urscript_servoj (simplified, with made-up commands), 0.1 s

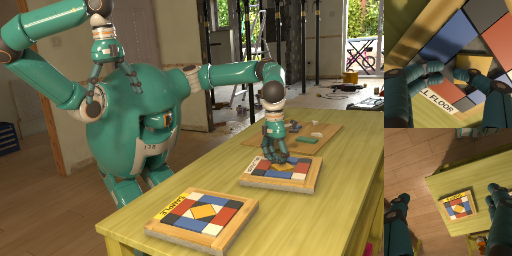R joints 26 135 40 107 141 -101 -42, 356 -257 326, 0 0 -100, 0 100 0, 126, tips 0 -75 146, 12 74 147, -12 74 147. L joints 115 59 -80 88 -85 84 33, 579 161 31, 0 0 -100, 93 -37 0, 13, tips 0 16 130, 12 -14 131, -12 -14 131. Torso joints 332. Base. Camera 1192 -651 468, -76 59 -28, 64 76 -10
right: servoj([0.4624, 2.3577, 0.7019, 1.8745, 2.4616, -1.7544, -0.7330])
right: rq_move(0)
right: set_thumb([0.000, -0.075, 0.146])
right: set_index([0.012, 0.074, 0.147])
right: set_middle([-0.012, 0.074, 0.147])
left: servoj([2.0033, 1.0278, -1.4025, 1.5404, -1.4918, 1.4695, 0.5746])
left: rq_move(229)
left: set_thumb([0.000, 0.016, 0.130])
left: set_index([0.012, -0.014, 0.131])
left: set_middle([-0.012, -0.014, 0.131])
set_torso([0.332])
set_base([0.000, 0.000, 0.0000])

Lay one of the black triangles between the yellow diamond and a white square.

left: rq_move(236)
left: set_thumb([0.000, 0.015, 0.130])
left: set_index([0.012, -0.013, 0.131])
left: set_middle([-0.012, -0.013, 0.131])
set_base([0.000, 0.000, 0.0001])
